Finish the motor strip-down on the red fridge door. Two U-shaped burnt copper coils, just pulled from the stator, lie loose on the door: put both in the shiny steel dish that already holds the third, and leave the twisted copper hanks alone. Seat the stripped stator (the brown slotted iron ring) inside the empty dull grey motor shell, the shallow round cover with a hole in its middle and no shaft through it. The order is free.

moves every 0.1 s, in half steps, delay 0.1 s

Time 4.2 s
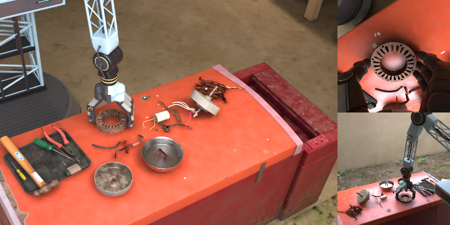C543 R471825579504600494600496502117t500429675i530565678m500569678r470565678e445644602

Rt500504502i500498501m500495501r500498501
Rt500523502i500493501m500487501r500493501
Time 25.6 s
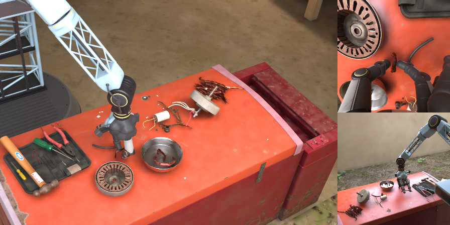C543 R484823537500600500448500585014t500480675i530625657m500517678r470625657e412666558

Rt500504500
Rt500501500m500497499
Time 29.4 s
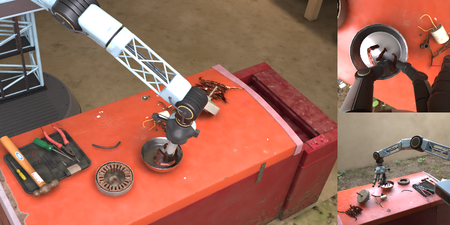C543 R528817538486596523534483592004t500485676i530624657m500512678r470625657e446703573

hold
hold
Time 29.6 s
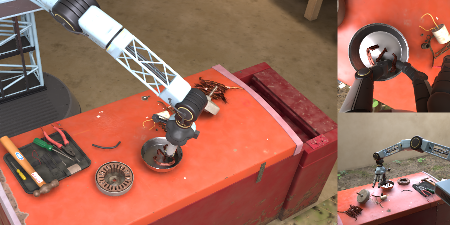C543 R528818538486596523534483592004t500485676i530624657m500512678r470625657e446704574

Rt500499500m500502500
Rt500495500m500505500
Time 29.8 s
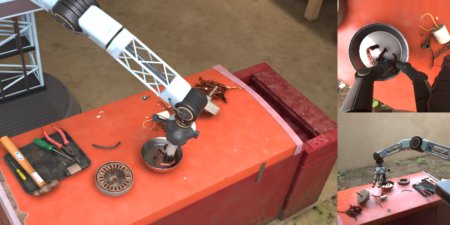C543 R528818538486596523534483592004t500485676i530624657m500512678r470625657e446704574

Rm500505500
Rm500504500
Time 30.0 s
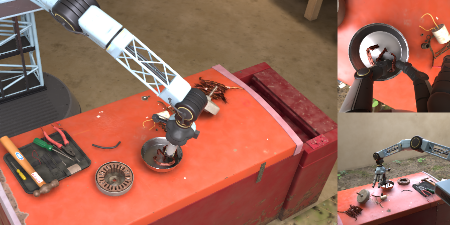C543 R528818538486596523534483592009t500483676i530624657m500515678r470625657e446704574

hold
hold
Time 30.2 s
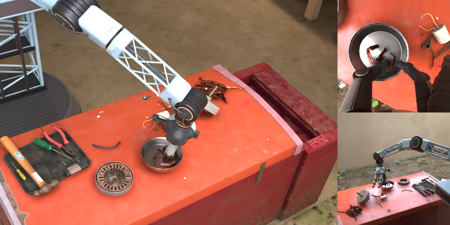C543 R528818538486596523534483592014t500480676i530624657m500518678r470625657e446704574

R500498500
R500488500
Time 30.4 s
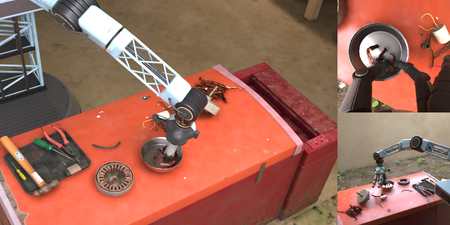C543 R528818538486596523534483592015t500480676i530624657m500518678r470625657e446703574

R499472502
R497446503499500498500
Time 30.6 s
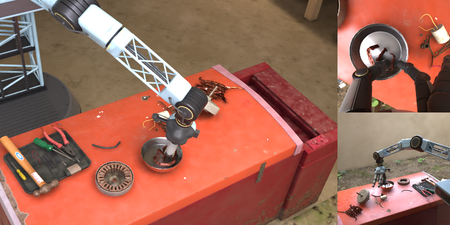C543 R528816538486596523534483593015t500480676i530624657m500518678r470625657e446703574

R493426504495500497500
R486424507489500493500e461398483
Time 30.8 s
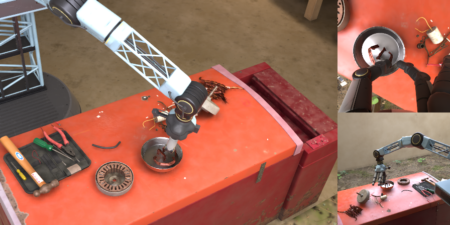C543 R528810539487597522534483593015t500480676i530624657m500518678r470625657e445697573

R480436513486502492500e446400477
R477440517484502490500e439402480
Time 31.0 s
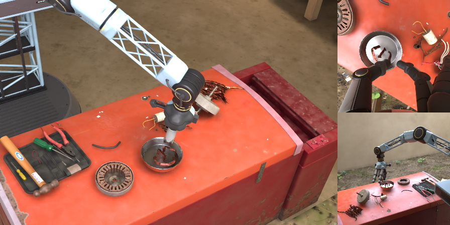C543 R526802540490598517533487593015t500480676i530624657m500518678r470625657e441686571

R473438522482502489500e434402484
R464438526481502487500e428398489
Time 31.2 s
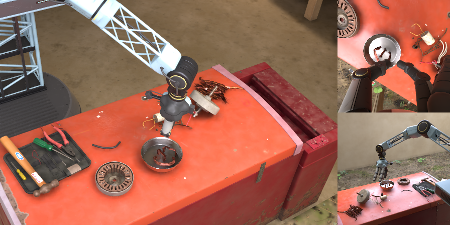C543 R523794542495599509534494594015t500480676i530624657m500518678r470625657e431669568

R467448524484500490500e441416497
R476464519491500494500e464446503
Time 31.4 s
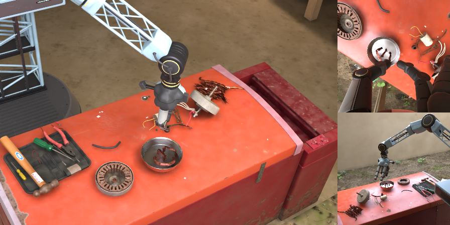C543 R520789544499600503534498594015t500480676i530624657m500518678r470625657e427663568

R489484510497500497500e484472504
R495494503e495490503
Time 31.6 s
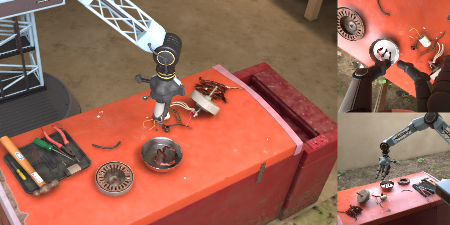C543 R518786546501600500534500594015t500480676i530624657m500518678r470625657e422655569

Re500502500
hold
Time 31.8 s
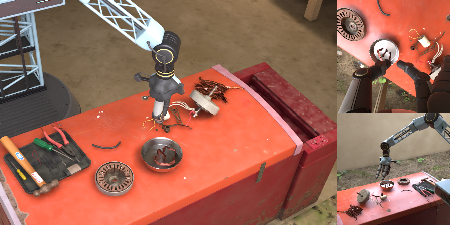C543 R518786546501600500534500594015t500480676i530624657m500518678r470625657e421655569

hold
hold
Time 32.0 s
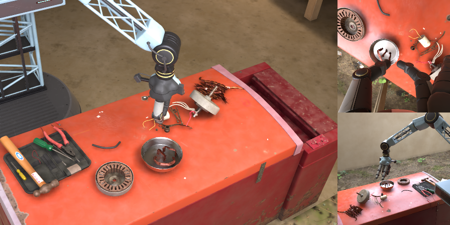C543 R518786546501600500534500594015t500480676i530624657m500518678r470625657e421655569

Rt500499500m500501500
Rt500487504i500495504m500512503r500494504
Rt500463508i500484512m500533506r500484512
Rt500445504i500473517m500555503r500473517
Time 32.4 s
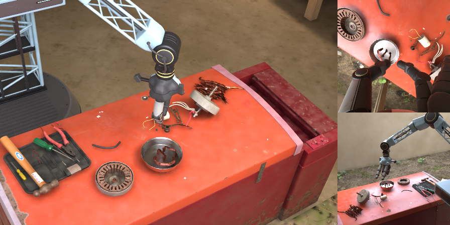C543 R518786546501600500534500594020t500478677i530623658m500521679r470623658e422655569

Rt500440496i500472516m500554498r500473516
Rm500537494
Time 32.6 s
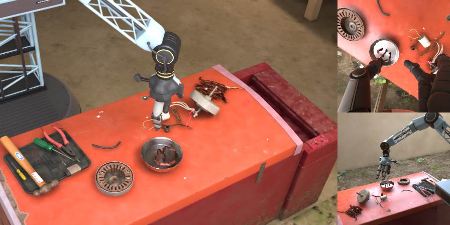C543 R518786546501600500534500594095t500441684i530604671m500559684r470605671e422655569

Rt500476493m500522494
Rm500511497
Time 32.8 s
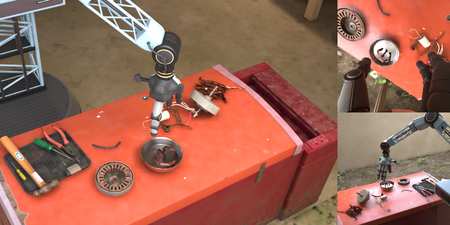C543 R518786546501600500534500594139t500418680i530594676m500579681r470594677e422655569

Rt500495498
Rr500499500
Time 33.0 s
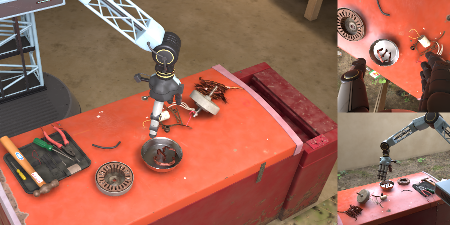C543 R518786546501600500534500594152t500410677i530591678m500590678r470592678e422655569

hold
hold
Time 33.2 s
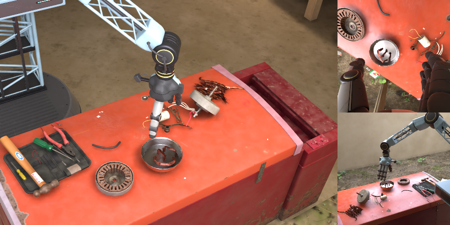C543 R518786546501600500534500594152t500408676i530591678m500591678r470591678e422655569

hold
hold
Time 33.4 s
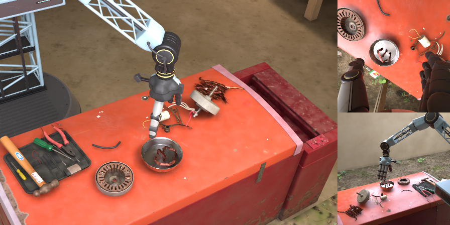C543 R518786546501600500534500594152t500407676i530591678m500591678r470591678e422655569

hold
hold
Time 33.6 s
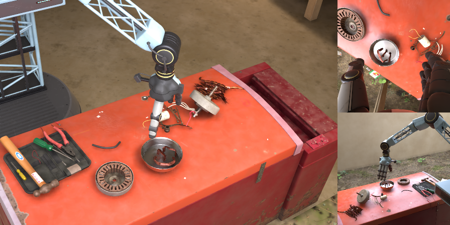C543 R518786546501600500534500594152t500407676i530591678m500591678r470591678e422655569

hold
hold
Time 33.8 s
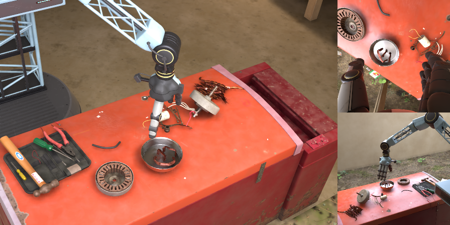C543 R518786546501600500534500594152t500407676i530591678m500591678r470591678e422655569

done
